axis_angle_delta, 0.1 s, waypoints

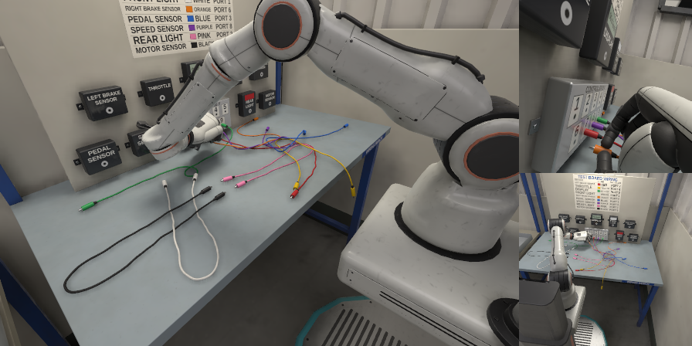R 813 -15 49, 48 -46 -75, 1 -85 53, 0, tips 24 52 155, 27 78 158, 9 64 89, -15 62 79, -32 60 71. Base. Camera 85 503 422, 57 -64 -52, -76 -65 -2

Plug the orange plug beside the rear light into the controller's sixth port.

position: 0.8 0.2 0.1; rotation: -0.03 0.43 -0.90 2.5; thumb: 0.2 1.0 -0.5; index: 0.2 -1.0 -0.6; middle: 0.0 0.0 -0.1; ring: 0.0 0.0 0.0; little: 0.0 0.0 0.0
base: 0.0 0.0 0.0
